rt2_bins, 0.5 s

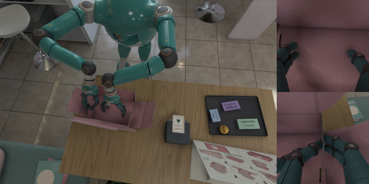R 651 -106 58, 68 -2 -73, 0 -100 3, 0, tips 0 -7 146, 12 8 147, -12 8 146. L 648 20 22, 45 2 -89, -4 -100 -4, 106, tips 0 62 146, 12 -61 147, -12 -61 147. Base. Camera 832 247 891, -35 -11 -93, -17 98 -5

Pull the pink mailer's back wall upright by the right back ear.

0 125 129 124 127 126 128 255 128 128 128 128 128 128 128 128 128 128 128 128 128 128 128 39 128 128 128 128 128 128 128 128 128 128 128 128
